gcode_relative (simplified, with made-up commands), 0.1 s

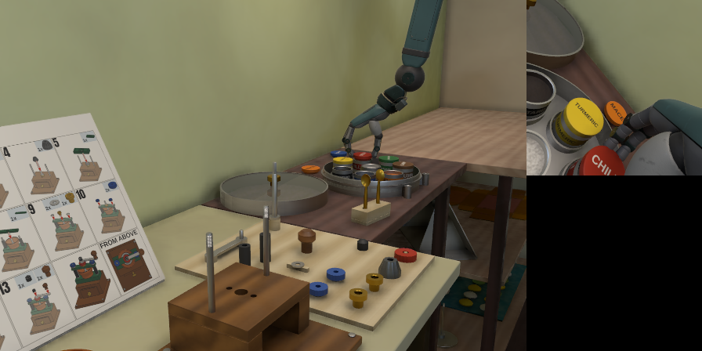R 586 75 927, -1 0 -100, 99 11 -1, 45, tips 15 17 124, 25 77 125, 6 76 125. Base. Camera 160 1484 1250, 45 -86 -26, -89 -46 -1

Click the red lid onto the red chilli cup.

G91 G1 X-0.1 Y0.1 Z-4.2 A0.0 B0.0 C0.0 S29.6
